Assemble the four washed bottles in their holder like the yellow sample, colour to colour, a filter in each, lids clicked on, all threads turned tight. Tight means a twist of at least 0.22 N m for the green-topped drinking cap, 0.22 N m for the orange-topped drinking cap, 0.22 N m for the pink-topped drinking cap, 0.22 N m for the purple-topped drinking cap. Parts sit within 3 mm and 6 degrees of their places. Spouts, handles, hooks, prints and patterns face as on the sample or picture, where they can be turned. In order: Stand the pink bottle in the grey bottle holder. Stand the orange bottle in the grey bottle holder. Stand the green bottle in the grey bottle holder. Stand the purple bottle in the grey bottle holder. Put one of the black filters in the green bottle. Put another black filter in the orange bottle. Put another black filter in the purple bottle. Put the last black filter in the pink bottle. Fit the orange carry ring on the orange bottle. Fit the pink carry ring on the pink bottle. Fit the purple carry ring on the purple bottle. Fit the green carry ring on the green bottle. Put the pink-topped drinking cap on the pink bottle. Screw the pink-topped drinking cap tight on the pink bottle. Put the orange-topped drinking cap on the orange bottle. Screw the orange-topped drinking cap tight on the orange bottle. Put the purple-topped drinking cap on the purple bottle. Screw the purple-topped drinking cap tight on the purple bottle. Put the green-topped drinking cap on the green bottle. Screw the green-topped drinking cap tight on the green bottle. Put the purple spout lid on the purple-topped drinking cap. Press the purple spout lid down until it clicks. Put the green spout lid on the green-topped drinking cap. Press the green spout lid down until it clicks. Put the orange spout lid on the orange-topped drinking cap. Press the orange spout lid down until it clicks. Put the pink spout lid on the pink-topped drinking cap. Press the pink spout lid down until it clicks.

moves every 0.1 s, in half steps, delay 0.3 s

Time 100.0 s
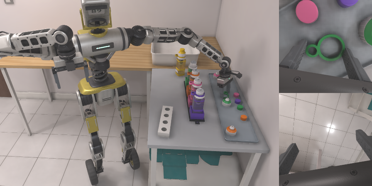C535 R427636459500600500591500541110e357595469 L632722555514598485429500430069e565635591

L452412529500448500500
L445416533498440501500e463458571
L442420536499434503500
L438424538499432503500
L435428540501430502500
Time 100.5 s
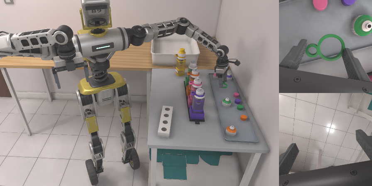C535 R427636459500600500591500541110e357595469 L623700561519598491455501411069e557622609

L431432541501426502500
L431438541501426502500
L431444541501426502500e459476535
L428454540499426503500
L428464540499426503500
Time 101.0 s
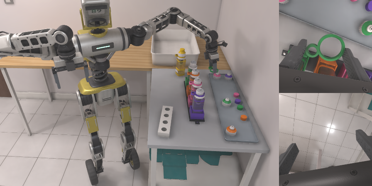C535 R427636459500600500591500541110e357595469 L606679571521598504520500402069e545611622

L430478540501426502500
L433490536501430502500
L446504530499442503500
L460512523499458503500
L478510510500478500500
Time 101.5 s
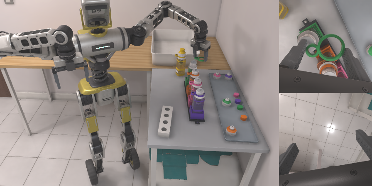C535 R427636459500600500591500541110e357595469 L587669582514598516578500437069e534605630

L493504503500492500500e497506504
hold
hold
L502516499
L501534497
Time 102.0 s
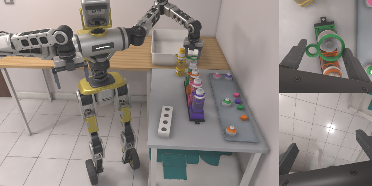C535 R427636459500600500591500541110e357595469 L579671586508598519592500460069e531604631

L499546498
L500550500
L500544500
L500530500
L500516500
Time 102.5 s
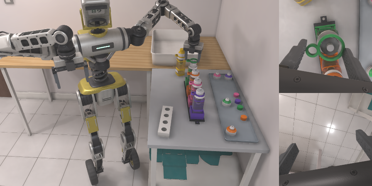C535 R427636459500600500591500541110e357595469 L580679586508598519591500460069e533605630

hold
hold
hold
L500502500500500500513
hold
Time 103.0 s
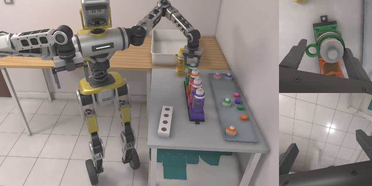C535 R427636459500600500591500541110e357595469 L580684586508598519591500459069e534605630

hold
L500498500
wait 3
L500476500
L503450501e486498509
L504440503500502500500
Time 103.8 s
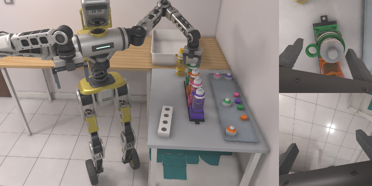C535 R427636459500600500591500541110e357595469 L580684586508598519591500459082e534606630

L512446506
L534474515500506500500
L556506525500510500482
L572530530500514500500
L578542534500516500500
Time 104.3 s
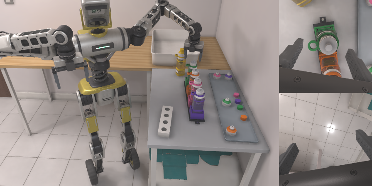C535 R427636459500600500591500541110e357595469 L582672587509598519591500458082e532604631

L581548535502516499500e536528483
L581552535502514499500e537532480
L578554534500514500500e539530475
L578556534499514498500e540532472
L577558532499514498500
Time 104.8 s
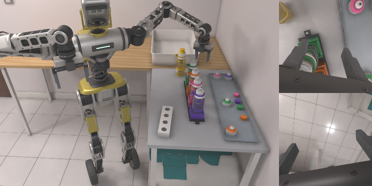C535 R427636459500600500591500541110e357595469 L602682596511598518584500446064e541610626

L575560533501516497500
L573560532501514497500
L568558527500512500500
L555548523500510500500
L541536516501508497500
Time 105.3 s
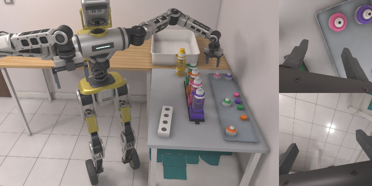C535 R427636459500600500591500541110e357595469 L623697605513598516576500435064e552620616

L522518509
L507506501
hold
hold
L498528501
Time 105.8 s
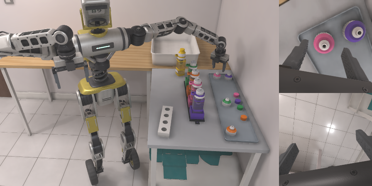C535 R427636459500600500591500541110e357595469 L634707610514598515572500431064e559626607

L498556501
L499562498
L499550498
L498528501
hold
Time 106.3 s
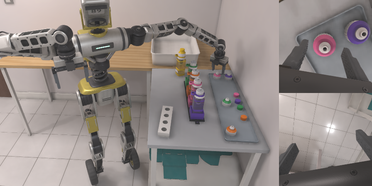C535 R427636459500600500591500541110e357595469 L633715610514598515572500431064e561629602

hold
L500500500500502500477
hold
hold
hold
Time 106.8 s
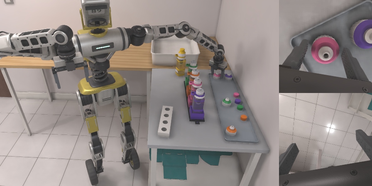C535 R427636459500600500591500541110e357595469 L633720610515598515572500431063e562631600

hold
L500500500500500500490
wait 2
L500474500
L496448495
L483434477498498501500
L470430455e468468555
L461428441e467472551
